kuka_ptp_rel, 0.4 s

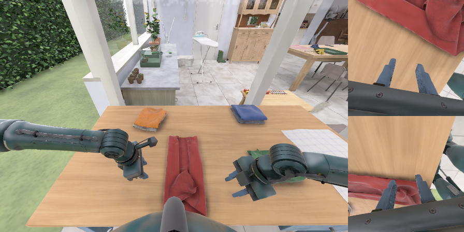R joints 70 75 -96 136 -109 59 -41, 307 -204 914, 10 30 -95, -96 -23 -17, 40. L joints 87 46 -110 127 66 -61 10, 367 115 915, 17 -20 -97, -96 -25 -12, 42. Torso joints 447. Base. Head 0 39. Camera 115 0 1386, 78 0 -63, 0 -100 0

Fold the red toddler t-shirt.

R: PTP_REL {A1 -0.06, A2 2.26, A3 1.46, A4 -0.05, A5 2.68, A6 2.80, A7 11.07}
R: GRIP(44.8)
L: PTP_REL {A1 1.53, A2 9.74, A3 -2.59, A4 5.75, A5 6.71, A6 2.83, A7 -21.32}
